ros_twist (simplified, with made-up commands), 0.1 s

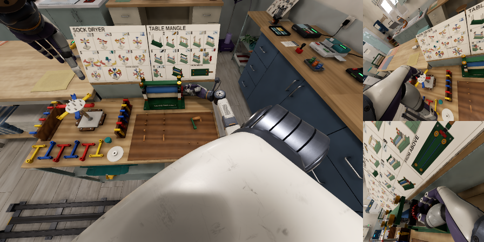R 558 -445 137, 59 81 2, 77 -55 -34, 14, tips 15 33 124, 25 61 125, 6 61 125, -10 43 55, -22 42 51. L 563 -6 477, 0 0 -100, -100 0 0, 96, tips 15 12 123, 21 -106 124, 4 -106 125, -13 -107 122, -28 -104 102. Base. Head -39 57. Camera 104 -44 691, 42 -34 -84, -63 -78 0

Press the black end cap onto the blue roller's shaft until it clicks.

right_twist: {linear: {x: 0.005, y: -0.002, z: -0.003}, angular: {x: 0.00, y: 0.00, z: 0.00}}
right_gripper: {position: 0.028}
right_thumb: {thumb_x: 0.001, thumb_y: -0.058, thumb_z: -0.001}
right_index: {index_x: 0.002, index_y: 0.051, index_z: 0.001}
right_middle: {middle_x: 0.000, middle_y: 0.059, middle_z: 0.000}
right_ring: {ring_x: 0.001, ring_y: -0.022, ring_z: 0.043}
right_little: {little_x: -0.004, little_y: -0.020, little_z: 0.040}
left_twist: {linear: {x: 0.000, y: 0.000, z: 0.000}, angular: {x: 0.00, y: 0.00, z: 0.00}}
left_gripper: {position: 0.096}
left_thumb: {thumb_x: 0.000, thumb_y: 0.000, thumb_z: 0.000}
left_index: {index_x: 0.000, index_y: 0.000, index_z: 0.000}
left_middle: {middle_x: 0.000, middle_y: 0.000, middle_z: 0.000}
left_ring: {ring_x: 0.000, ring_y: 0.000, ring_z: 0.000}
left_little: {little_x: 0.000, little_y: 0.000, little_z: 0.000}
cmd_vel: {linear: {x: 0.000, y: 0.000}, angular: {z: 0.00}}
head: {pan: 0.00, tilt: 0.00}
